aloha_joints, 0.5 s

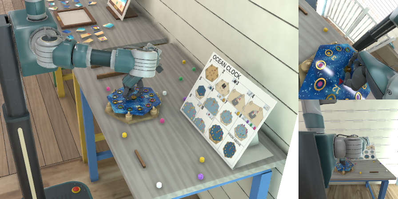R joints 86 31 -109 95 115 -91 -128, 406 -88 41, 1 0 -100, -99 -13 -1, 10, tips 15 29 107, 19 63 108, 6 45 63, -10 42 56, -22 42 51. Torso joints 739. Base. Camera -107 -1538 1049, 32 77 -55, 93 -38 0
[1.498, 0.535, -1.895, 1.650, 2.001, -1.588, -2.227, 0.10, 0.015, 0.029, 0.107, 0.019, 0.063, 0.108, 0.006, 0.045, 0.063, -0.010, 0.042, 0.056, -0.022, 0.042, 0.051, 0.739, 0.000, 0.000, 0.000]

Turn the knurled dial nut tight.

[1.503, 0.571, -1.901, 1.647, 2.051, -1.519, -2.139, 0.00, 0.020, 0.048, 0.097, 0.022, 0.043, 0.097, 0.006, 0.045, 0.063, -0.010, 0.043, 0.056, -0.022, 0.042, 0.051, 0.738, 0.000, 0.000, 0.000]
